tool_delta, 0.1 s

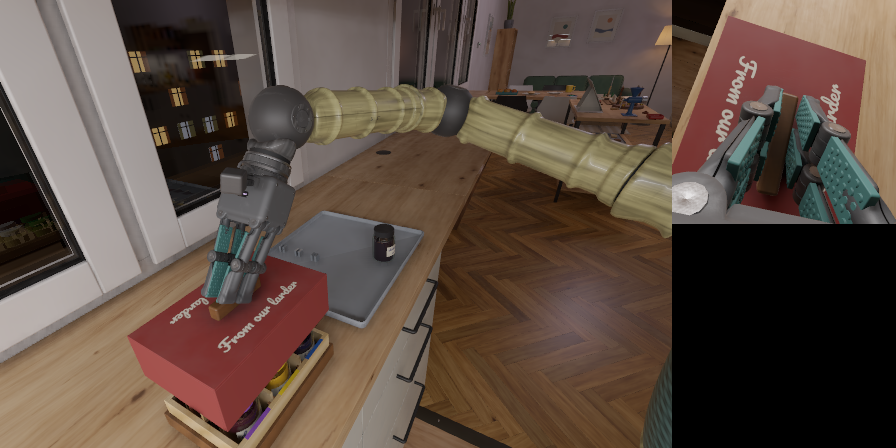R -148 258 332, -31 80 -52, -87 -1 50, 15. Base. Camera 1363, -2 46 89, 100 4 0

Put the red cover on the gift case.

R496499505500499500485 B500500500
